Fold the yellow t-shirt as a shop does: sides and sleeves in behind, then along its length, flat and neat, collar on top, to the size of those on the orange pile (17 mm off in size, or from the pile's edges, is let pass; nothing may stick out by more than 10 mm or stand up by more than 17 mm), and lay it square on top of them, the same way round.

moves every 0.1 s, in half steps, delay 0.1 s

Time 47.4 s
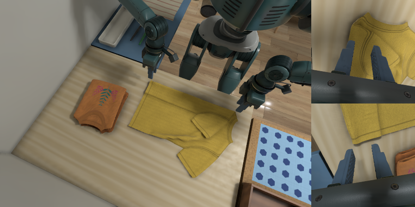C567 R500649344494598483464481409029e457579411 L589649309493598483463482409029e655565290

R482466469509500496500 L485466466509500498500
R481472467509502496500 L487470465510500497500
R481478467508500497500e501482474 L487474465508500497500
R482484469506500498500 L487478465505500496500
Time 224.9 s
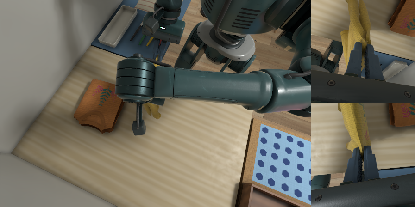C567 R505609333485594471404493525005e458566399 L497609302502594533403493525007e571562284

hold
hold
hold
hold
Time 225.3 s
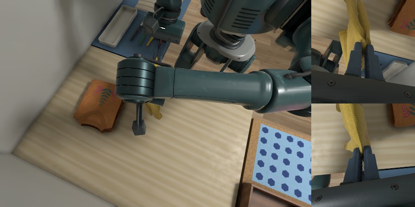C567 R505609333485594471404493525005e458566399 L497609302502594533403493525007e571562284

hold
hold
hold
hold
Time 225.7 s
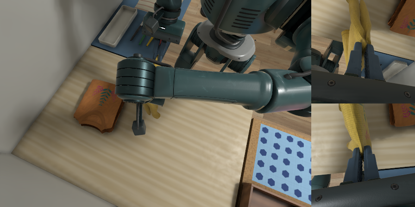C567 R505609333485594471404493525005e458566399 L497609302502594533403493525007e571562284

R497498497500496503500 L501498496500496503500
R490496493500490503500 L503496492500490503500
R486494489500484506500 L504494484500484506500
R480494486499480507500 L504494482499480507500
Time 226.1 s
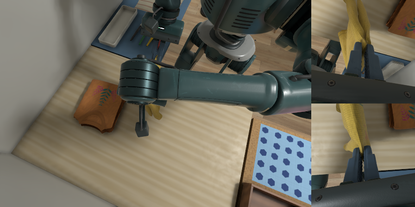C567 R504608332485594470403492521005e458566400 L497608300499594533402492520007e572562283

R476492484500478508500 L504492482500478508500
R475492486500478508500 L501492484500478508500
R475494486499478507500 L499494484500478508500
R473494484499478507500 L499494484499478507500
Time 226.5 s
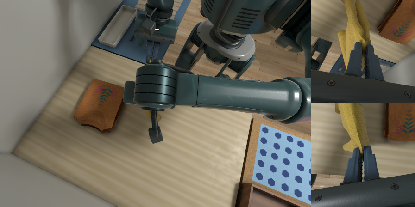C567 R499606329485593467401486505005e457567402 L498607297488594532401486505007e579561279

R472494483500478508500 L497494483500478506500
R472494483500478508500 L496494484500478508500
R470496484500478508500 L493496487500478508500
R469496483499476507500 L492496486500478508500
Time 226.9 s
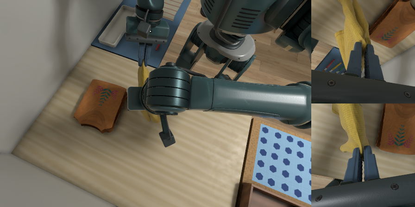C567 R493605326485592465403480489005e456568404 L497605293478593529403480488007e584560277

R468496484499476507500 L490496487499478507500
R466496483499478507500 L492496486499478507500
R468498481500478508500 L490498487500478508500
R466500483499478510500 L490498487500478508500
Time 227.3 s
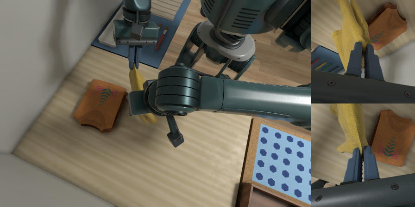C567 R487605322487591462406476475005e455569406 L495605291470592525406476475007e587559276

R465500481497478508500 L489500489497480508500
R463498483494478508500 L486498489494480508500
R460498483494480508500 L482500490494478508500
R460500483494480508500 L480500491493478507500e499482507
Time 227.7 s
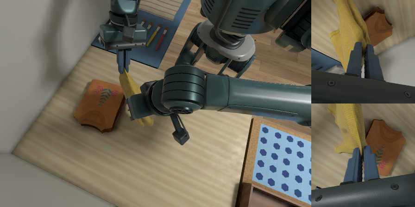C567 R479604318488590458413470461005e455571408 L493604289461590518413469462006e589559275

R458500483494478508500 L477500494493480507500
R456498484493478507500 L476498496494480508500
R455498483493478507500 L473498496494478508500
R453500481493478510500 L473500496494478508500
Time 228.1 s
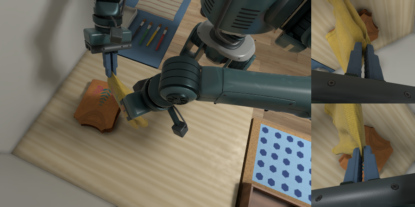C567 R469604314490587451423462448005e454573411 L487604287453588506423462449006e588555277

R451500481493480510500 L470500498491478508500
R451500481494480508500 L469500497491478508500
R451500481494478508500e500502503 L467498498494480508500
R452500480494478508500 L467500496494480508500
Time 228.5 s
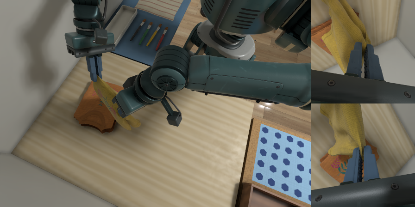C567 R459604310493584446434455439005e454575413 L481604287448585493434455439006e584553279

R451500479493478510500 L467500496494478508500
R451500479493478510500 L467498496493478510500
R451502476493478507500 L466498494491478508500
R449500474493480507500 L466500491491478506500
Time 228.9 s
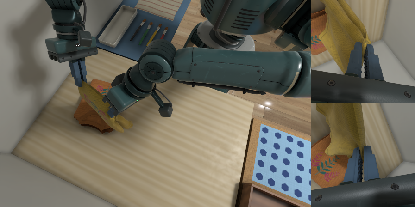C567 R448604306496581441448448432005e454576412 L474604286444581481448448432006e579551284

R448502473491480506500 L463502491491480506500
R449502471490478507500 L462502490491480506500
R448504470490478507500 L460504488490478504500
R448504467490478504500 L459504487490478504500
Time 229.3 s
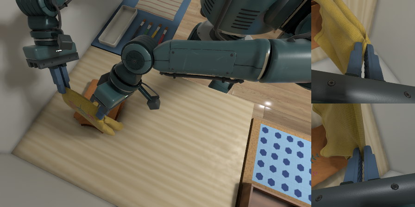C567 R437605300503577436461442429005e455579407 L466605284446577468460442428006e570550290

R445504464490480504500 L455506488489480506500
R444504463490480507500 L453506487489480506500
R448506467491482506500 L458504488490482504500
R455506474493484504500 L465504490493484504500
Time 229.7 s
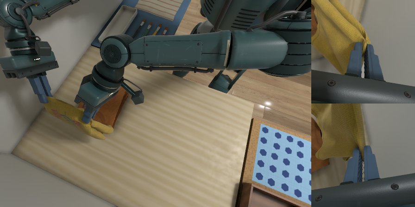C567 R426606292511573432473436428005e458581394 L456606281449573454473436428006e559554299

R465502481494490506500 L476502493494488503500
R477500489496494504500 L483502497497492503500
hold
L497500500
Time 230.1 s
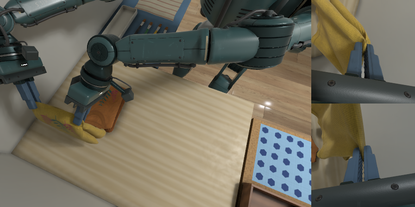C567 R420607289514570430479433429005e466577379 L452607280452571448480434428006e553559306

R497500500 L500500500499500501500
hold
hold
hold
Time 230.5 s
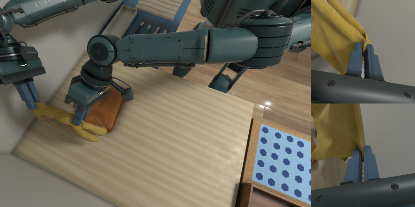C567 R420607288514570430480433429005e467576377 L451607280452570448480433428006e552559306

hold
R500500500500498500500
hold
hold
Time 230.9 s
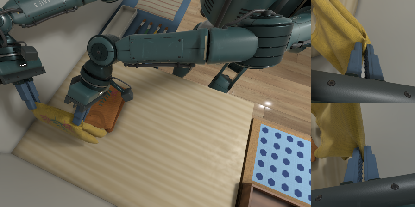C567 R420607288515570430480433428005e468576376 L451607280451570448480433428006e552559306

hold
hold
hold
hold
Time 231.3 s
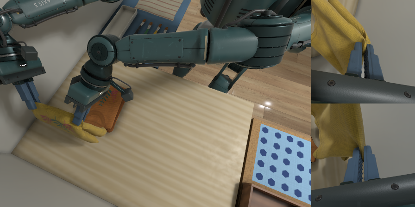C567 R420607288515570430480433428005e469575375 L451607280451570448480433428006e552559306

hold
hold
hold
hold
